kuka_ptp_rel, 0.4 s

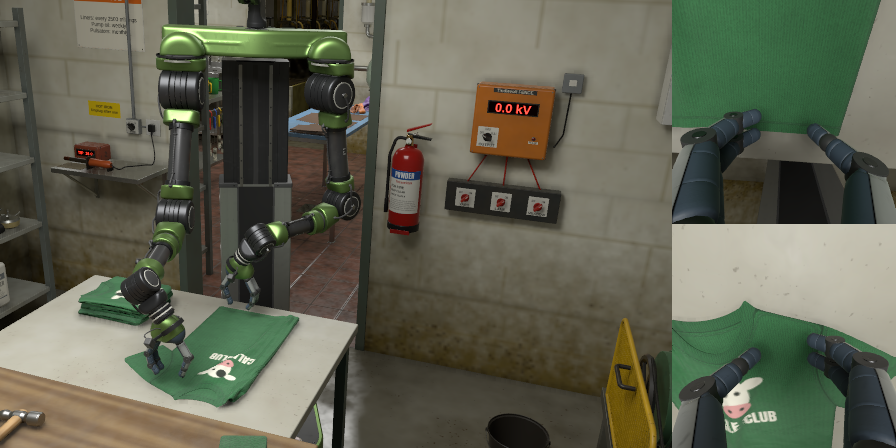R joints 10 15 70 40 -76 99, 578 -240 848, 0 0 -100, -44 -90 0, 50, tips 0 -34 145, 12 33 147, -12 33 147. L joints -54 -17 105 37 -71 111, 208 -59 850, 0 0 -100, -44 -90 0, 50, tips 0 34 145, 12 -33 147, -12 -33 147. Torso joints 749. Base. Camera 2044 -65 1768, -93 15 -33, 15 99 4

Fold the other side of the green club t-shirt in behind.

R: PTP_REL {A1 0.20, A2 1.00, A3 -4.43, A4 0.65, A5 2.30, A6 -2.27}
R: GRIP(50.7)
L: PTP_REL {A1 -0.41, A2 0.46, A3 -3.44, A4 0.58, A5 2.62, A6 -1.57}
L: GRIP(50.4)
